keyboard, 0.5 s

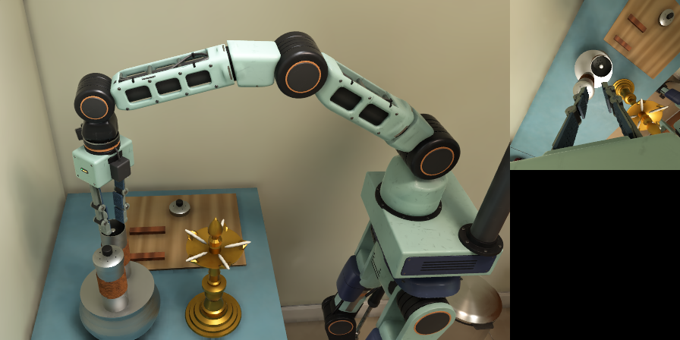R -244 726 756, -1 100 -1, 54 1 84, 32. Base. Camera 1053, 4 61 79, 100 -6 0

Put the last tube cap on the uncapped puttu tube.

> d23 f34 w109 z3
